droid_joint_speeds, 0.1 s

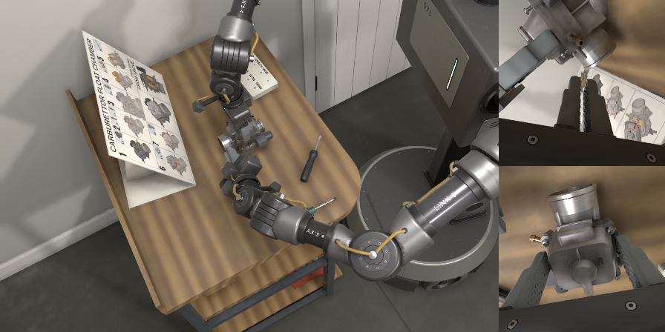R joints 103 11 -116 81 -68 16 -33, 583 -125 869, 0 0 -100, 23 -97 0, 73. L joints 66 21 -77 72 -32 22 94, 624 -45 875, 9 -93 -35, 73 30 -61, 5. Torso joints 672. Base. Camera 623 654 1989, -3 -50 -86, -96 26 -12

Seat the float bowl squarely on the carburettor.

[0.00, -0.02, 0.00, -0.02, 0.00, 0.00, 0.00, 0.36, 0.00, 0.00, 0.00, 0.00, 0.00, 0.00, 0.00, 0.93, 0.000, 0.000, 0.000, 0.00]
